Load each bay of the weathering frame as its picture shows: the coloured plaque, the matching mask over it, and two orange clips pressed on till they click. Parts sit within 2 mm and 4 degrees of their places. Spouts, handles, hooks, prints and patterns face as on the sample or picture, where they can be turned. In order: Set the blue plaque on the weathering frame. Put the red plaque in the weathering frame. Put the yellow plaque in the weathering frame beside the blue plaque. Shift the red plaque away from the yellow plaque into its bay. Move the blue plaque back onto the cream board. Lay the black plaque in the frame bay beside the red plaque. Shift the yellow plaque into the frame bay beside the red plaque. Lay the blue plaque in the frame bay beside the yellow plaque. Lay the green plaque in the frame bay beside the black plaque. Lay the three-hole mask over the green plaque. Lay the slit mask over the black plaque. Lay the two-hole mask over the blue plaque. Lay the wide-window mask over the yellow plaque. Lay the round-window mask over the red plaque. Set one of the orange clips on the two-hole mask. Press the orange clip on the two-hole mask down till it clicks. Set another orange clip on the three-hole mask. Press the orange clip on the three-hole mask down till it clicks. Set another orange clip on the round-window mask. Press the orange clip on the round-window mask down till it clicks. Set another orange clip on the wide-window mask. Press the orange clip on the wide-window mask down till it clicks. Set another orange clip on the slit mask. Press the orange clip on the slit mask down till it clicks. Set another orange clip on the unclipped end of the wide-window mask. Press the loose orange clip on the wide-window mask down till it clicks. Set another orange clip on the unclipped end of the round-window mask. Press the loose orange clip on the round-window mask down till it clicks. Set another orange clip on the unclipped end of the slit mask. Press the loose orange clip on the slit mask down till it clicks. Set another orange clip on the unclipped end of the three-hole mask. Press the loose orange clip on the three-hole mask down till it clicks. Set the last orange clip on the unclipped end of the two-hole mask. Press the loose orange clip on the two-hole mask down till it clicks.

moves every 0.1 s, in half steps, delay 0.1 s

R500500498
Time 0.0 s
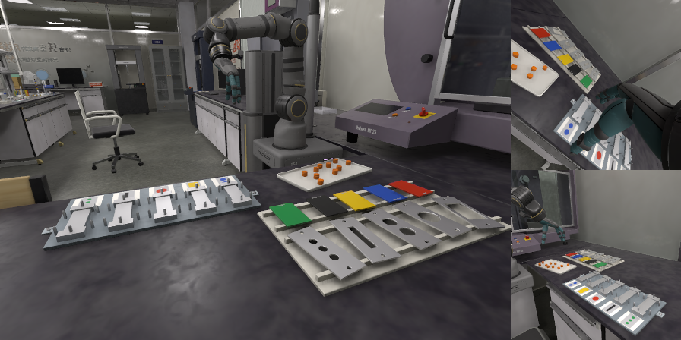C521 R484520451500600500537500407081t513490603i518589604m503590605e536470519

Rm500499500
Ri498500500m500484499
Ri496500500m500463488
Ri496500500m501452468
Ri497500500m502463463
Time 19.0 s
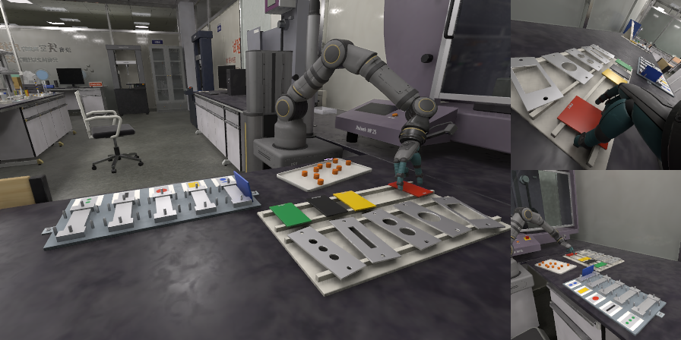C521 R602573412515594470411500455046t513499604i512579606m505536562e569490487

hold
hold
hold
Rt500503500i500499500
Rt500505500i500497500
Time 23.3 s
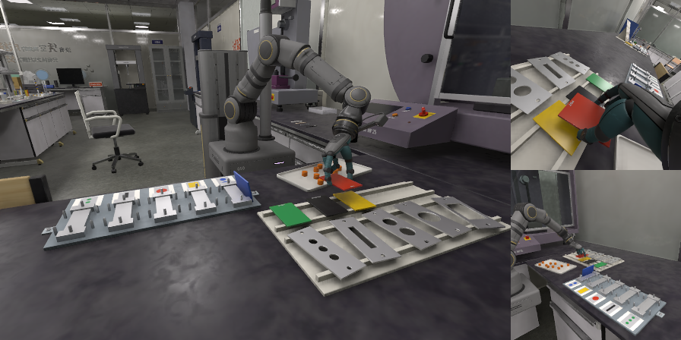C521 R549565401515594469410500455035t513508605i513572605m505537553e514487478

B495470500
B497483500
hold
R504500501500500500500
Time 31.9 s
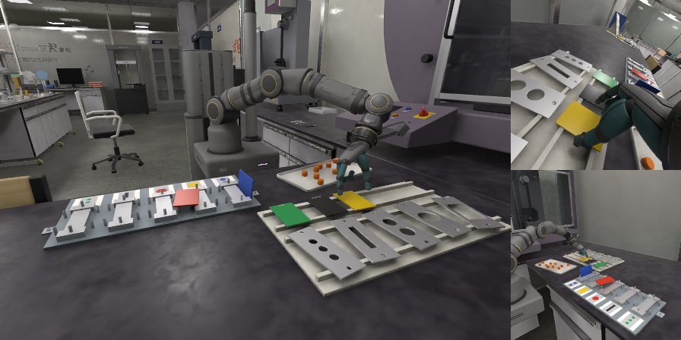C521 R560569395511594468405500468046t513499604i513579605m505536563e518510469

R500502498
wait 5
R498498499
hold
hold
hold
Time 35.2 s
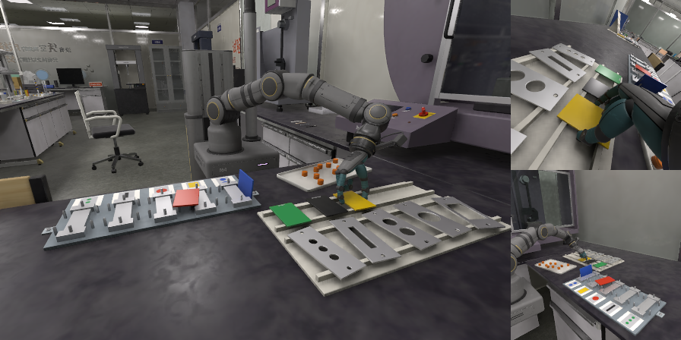C521 R559575395511594468405500468035t513506604i513571605m505536560e518512468

R482452500
R449440502m500500497
R411446505e444396524
R378462507500498500500e431386531
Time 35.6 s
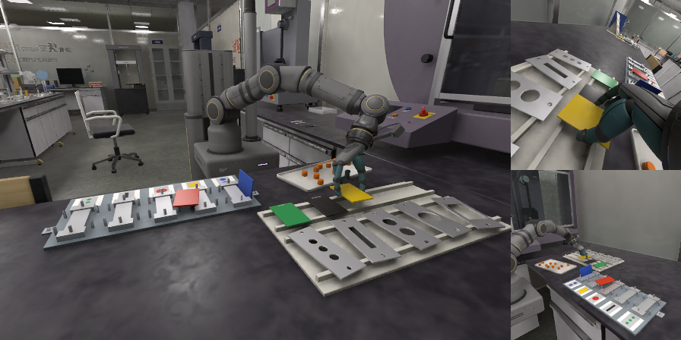C521 R556568395511594468405500468035t513506604i512571605m505536556e516508469

R360480509m500500498
R354492510
R352498511502498500500
R353500513m500501499
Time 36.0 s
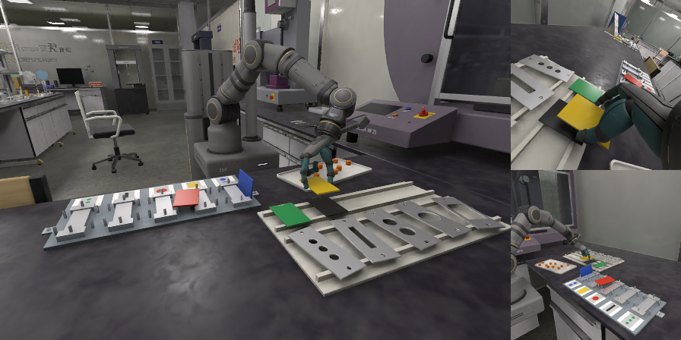C521 R535565397512594467406500467035t513506604i512571605m505536554e505490473

R355500512
R355500512500498502500
R354500510500498502500
R354500510
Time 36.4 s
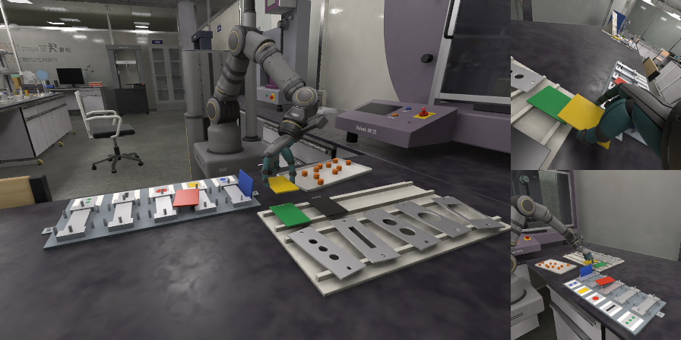C521 R512565398512594468406500466035t513506604i512571605m505537553e493481479

R354500510500498500500
R356498510
R337500508502500501500m500501499
R352504509502498500500t499518499i501490498
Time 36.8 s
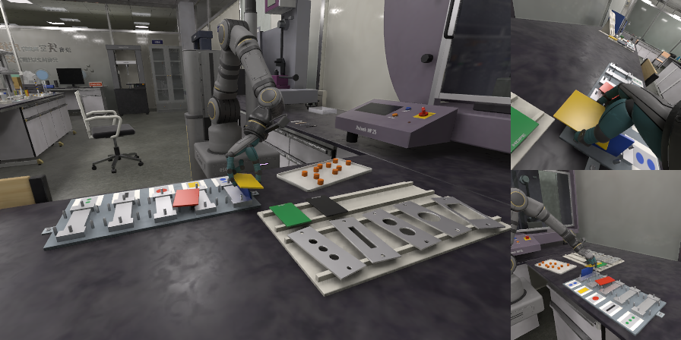C521 R490564400513594467407500464033t515504605i513562605m505537553e484475484

R367510510502498501500
R374516508t494528499i501496499
R394524505t489532500i500502500
R432526500500500502500t491530499i500502500
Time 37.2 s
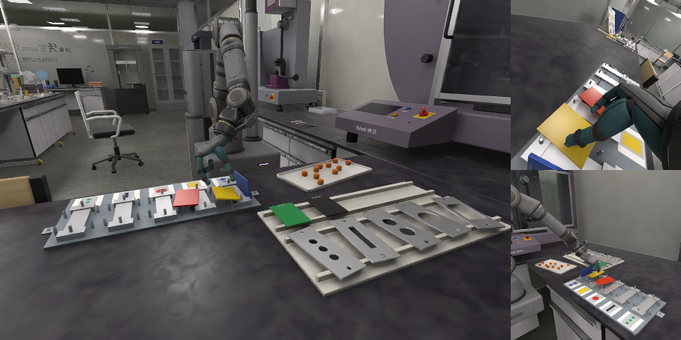C521 R471566402513594468407501464026t518507605i514553603m505538553e477473488

R480522501t498515497i500495499
R496514499t498497501i499504502m500498510
Rt498499502i498502502
Rt499499502i499501502
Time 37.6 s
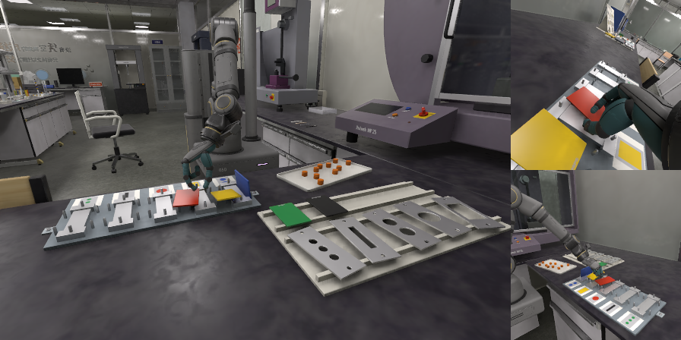C521 R466569402513594468407500463010t514523603i514555604m505536557e477473487

Rt500503500i500497500
Rt500506500i500495500
Rt500506500i501495500
Ri500495500
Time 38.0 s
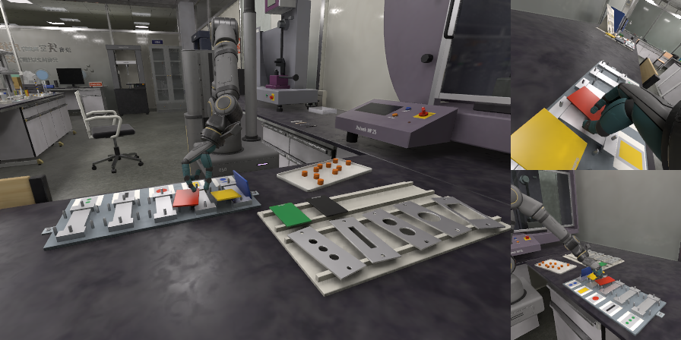C521 R466569402513594468407500463007t513525604i513553605m505536562e477473486

Rt500505500i501495500
Rt499505500i500495500
Rt500505500i501495500
Rt500501500i500497500
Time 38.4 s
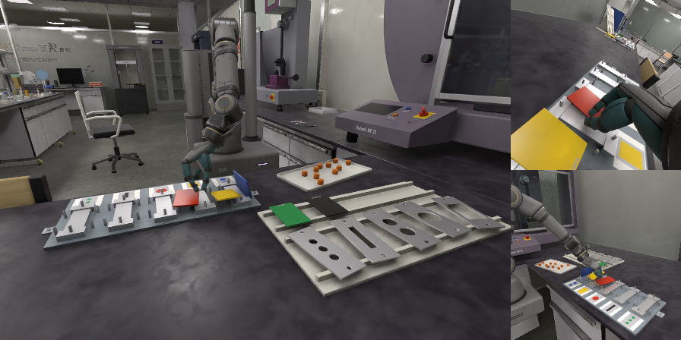C521 R466569402513594468407500463000t513531605i514547606m505536562e477473486

R490494492500508500500t500492500i499508500
R480486484500520498500t500486500i499515500
R470484476500528498500t500482500i499520500
R469488475500530498500t500481500i500520500
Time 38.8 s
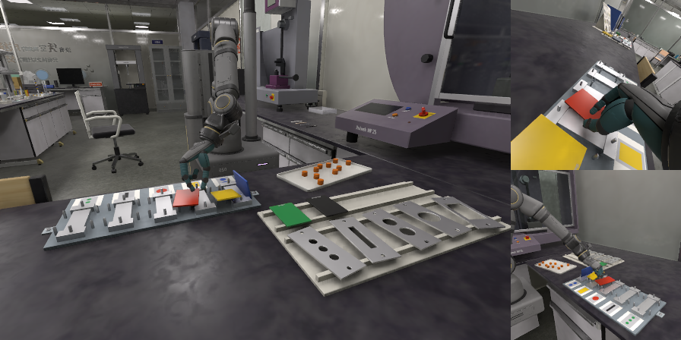C521 R464568400511594467405501468010t513523605i513555606m505536562e477474486

R472492478500524500500t500481500i500519500
R477496483500518500500t500484499i500515499
R485498489500512500500
hold
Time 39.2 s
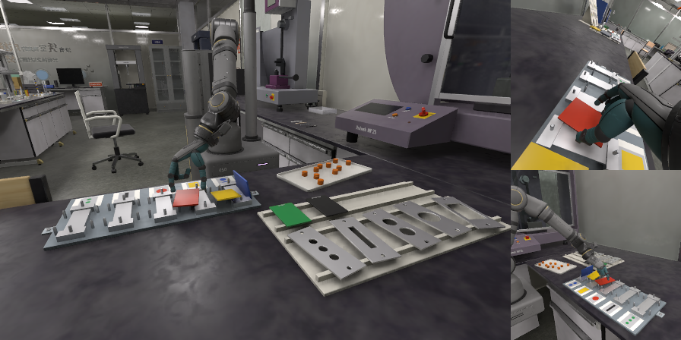C521 R460567397508594466402501481041t513503605i513577606m505536562e478475482

Rt500498500
hold
hold
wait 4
R500512498
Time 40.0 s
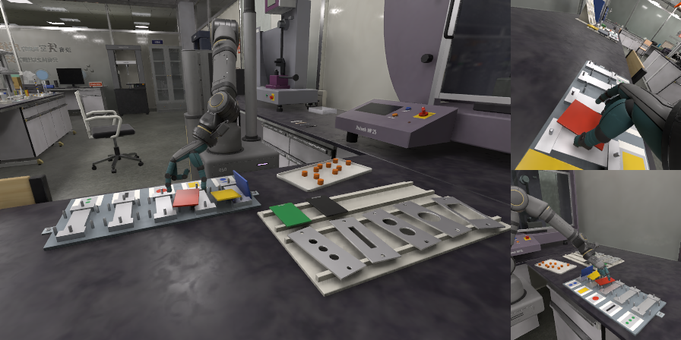C521 R459567397507594466401501483046t513499604i513579605m505536562e478475481

R498526499
R498532499
R498530499
R500520500
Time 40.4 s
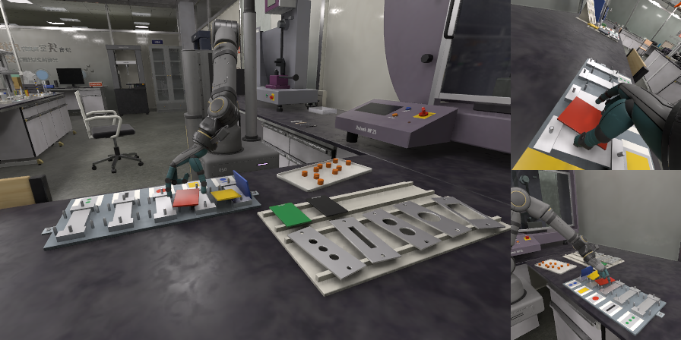C521 R459570396507594466401501483046t513499604i513579605m505536562e478476480

hold
hold
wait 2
Rt500505500i500493500
hold
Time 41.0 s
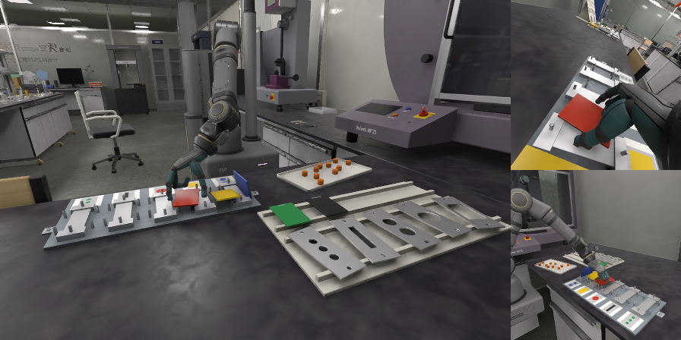C521 R459572397507594466401501483046t513499604i513579605m505536562e479477478

Rt500505500i500493500
Rt500505500i500494500
Ri500494500
Rt500502500i500497500
Rt500507500i500492500m500500498
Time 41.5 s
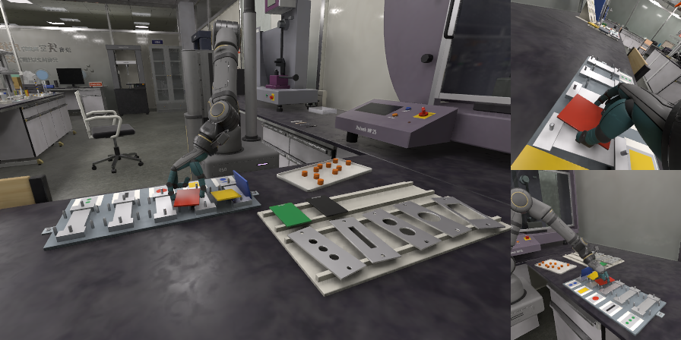C521 R459572397507594466401501483037t513504604i513571605m505536562e479477478

Rt501513500i501487499m500500497
R493490498500496500500t501514500i501486499
R482472494500490500500t501516500i501485499m500500497
R463462490500482500500t501516499m500500497
R443464487500476502500
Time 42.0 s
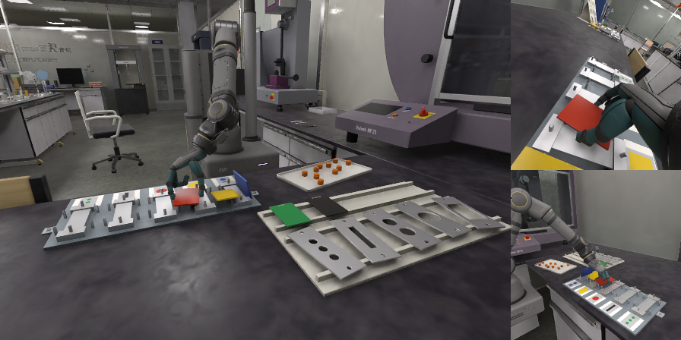C521 R458571396508594466402501481035t513505605i512570605m505536559e478476479

R435474487500474502500m500500497
R441484487500476502500
R454496490500482502500
R469508493500488502500t500514499m500500498
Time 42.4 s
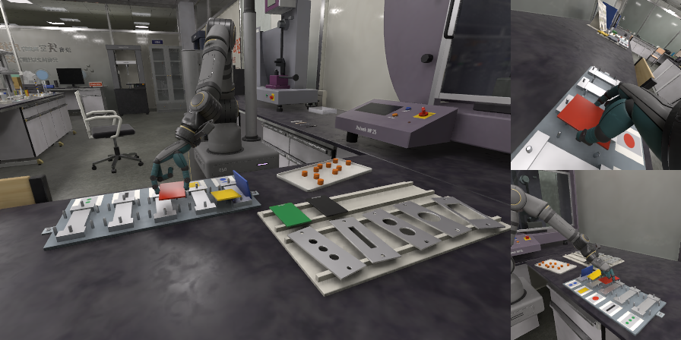C521 R449566394511594468405501469035t513506605i512570605m505536556e474475482

R480516494500492500500
R491520496
R495516497m500501499
hold
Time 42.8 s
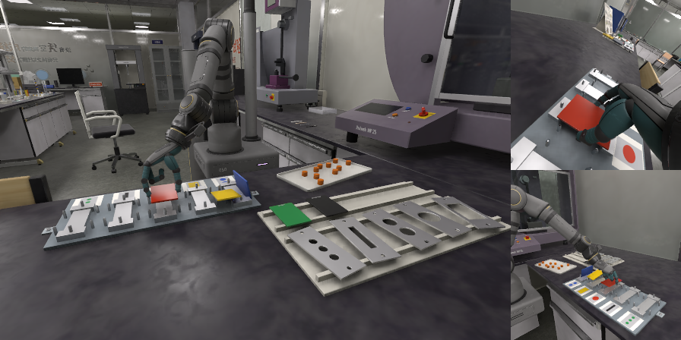C521 R446568393513594469407500463035t513506605i512570605m505536554e473475480

hold
hold
hold
R498508499498500500500
R498514499
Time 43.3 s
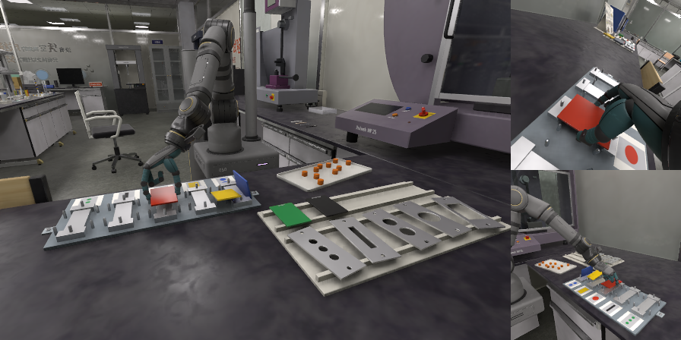C521 R445569393513594468407500463036t513505605i512570605m505537553e473476480

R498520499
R498522500
R498522500
R498520500
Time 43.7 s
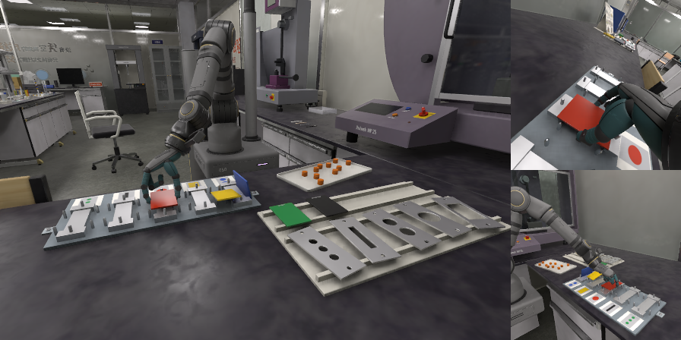C521 R445572393513594468407500463036t513505605i512570605m505537553e474477478

R500514500
R500510500
hold
hold
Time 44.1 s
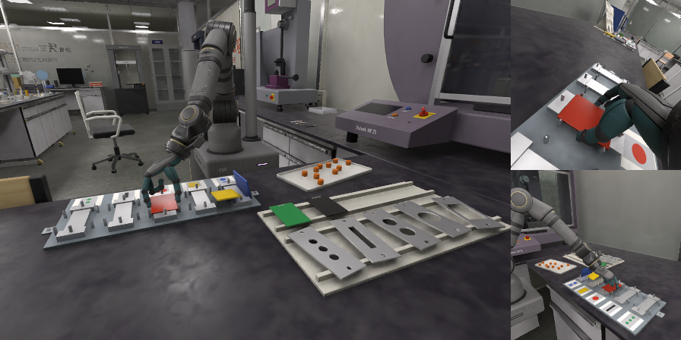C521 R445574393513594468407500463036t513505605i512570605m505537553e475478476

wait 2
Rt500507500i501492500
Rt499500500i500499500
R500500498t500499500i500501500
Rt500499500i500502500
Rt500498500i500502500
Rt500497500i500503500
Rt500493500i500508500m500499503
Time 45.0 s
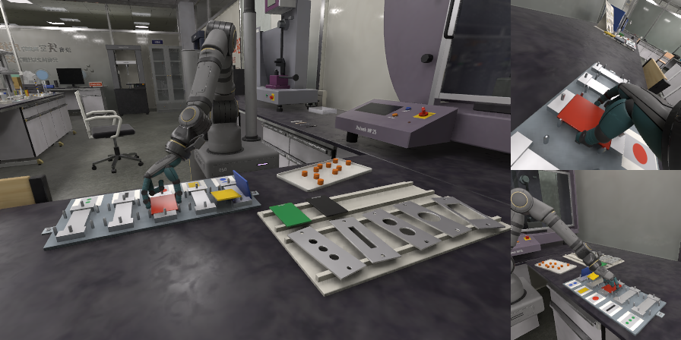C521 R445575393513594468407500463039t512503605i512572605m505537553e475478476

Rt500496500m500499506
R500500500m500499506
Rm500500505
Rm500500504
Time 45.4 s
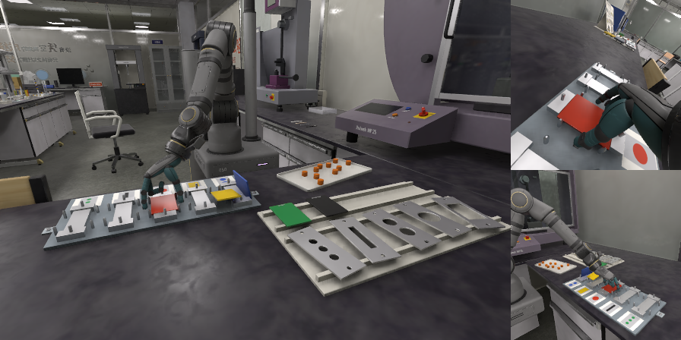C521 R445575393513594468407500463048t512498605i512580606m505536558e475478476

hold
hold
R500476500
R500454500
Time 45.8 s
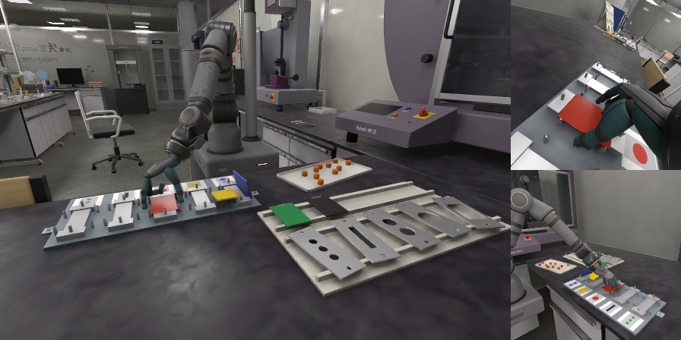C521 R445575393513594468407500463048t512498604i512580605m505536562e475478476

R500454500
R500470500
hold
hold
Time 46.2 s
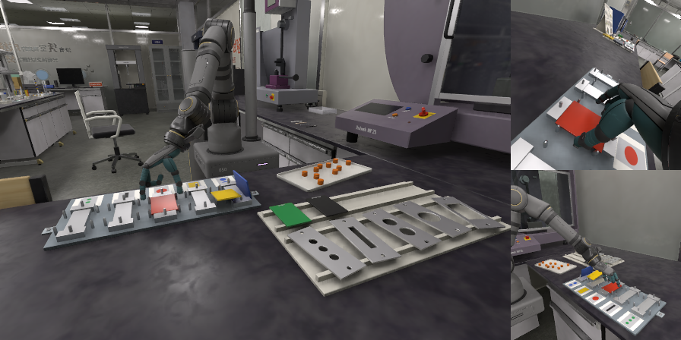C521 R445569393513594468407500463048t512498604i512580605m505536562e473476480

hold
hold
R517466504t500506500i500495500
R540436511502498500500t500511500i500490500
R572432524507496494500t500512500i500489500
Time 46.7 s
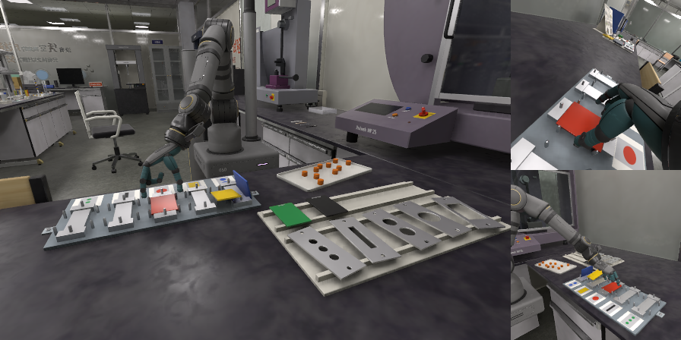C521 R446566394513594468407500463044t512501605i512578606m505536562e473475481

R599452534512494491500t500511500i500490500
R617478540516492488500t500510500i500489500
R625494542516492488500t500509500i500489500
R623500542516492488500t500508500i500494500
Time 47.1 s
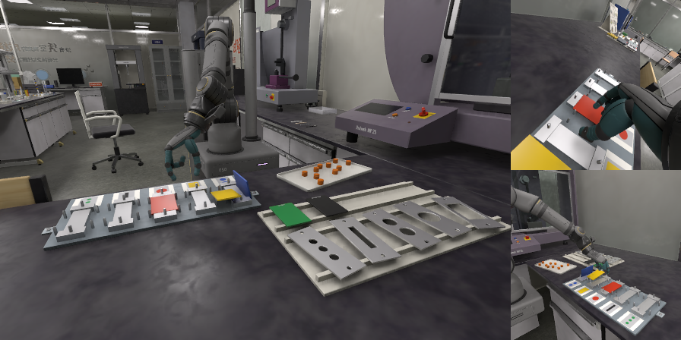C521 R461559399518595473408506460024t512514605i512564606m505536562e473472490

R619502539516492488500t501499500i501496500
R601502535514492488500t501504499i501492498m500500499
R583502527512494491500t500503500i500498500m500501500
R567502523t500505499i500496499
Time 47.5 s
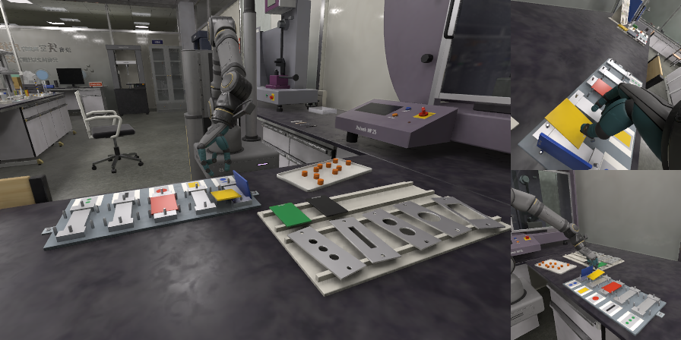C521 R479559405524595481411514457015t513518604i513556605m505536562e474471493

R554502518t500501500i500502500m500500501
R543500514i500501500
R529500509
R517500504
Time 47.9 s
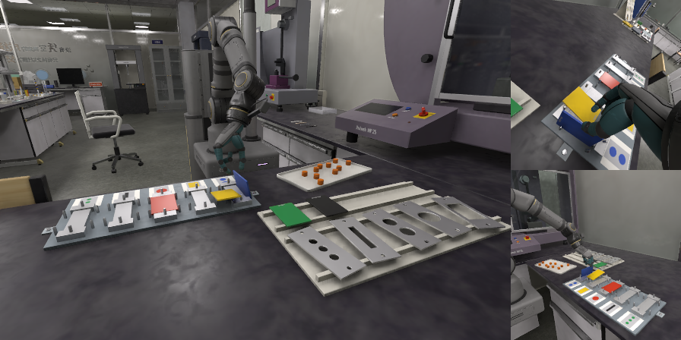C521 R488559408526595484411517457013t513521604i513557605m505536563e475471493

hold
hold
hold
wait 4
R500512500501500498500
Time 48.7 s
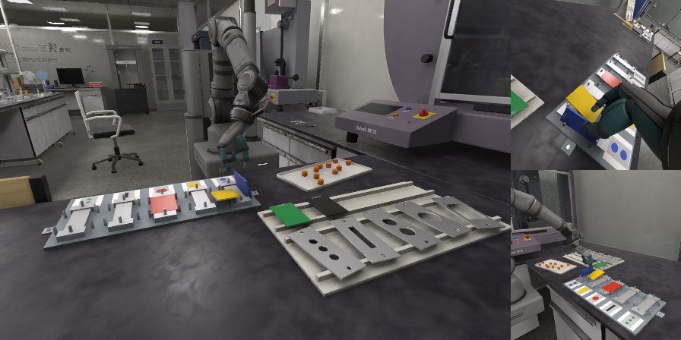C521 R489559409526595484411517457014t513521604i513557605m505536563e476471493

R502526501502498493500
R505536503
R505536503
R502526501501500498500
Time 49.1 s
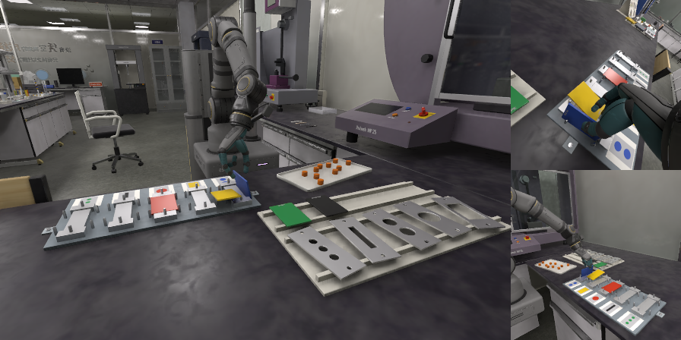C521 R490563409529595485412520456014t513521604i513557605m505536563e476472492

hold
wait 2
R500500500
hold
Rt500502500i500498500
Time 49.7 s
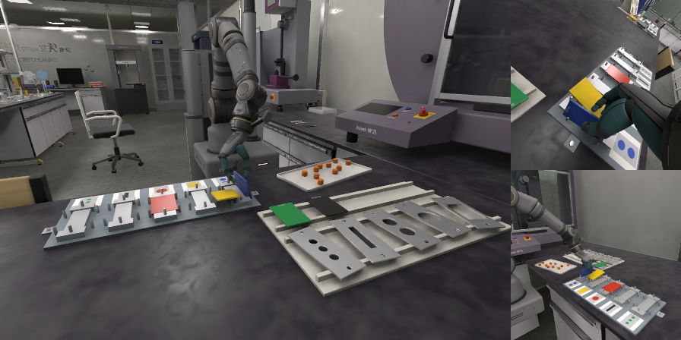C521 R490566409529595486412521457014t513521604i513557605m505536563e476472491

Rt500504500i500496500
hold
Rt500504500i500496500
Rt500503500i500496500
Rt500503500i500496500
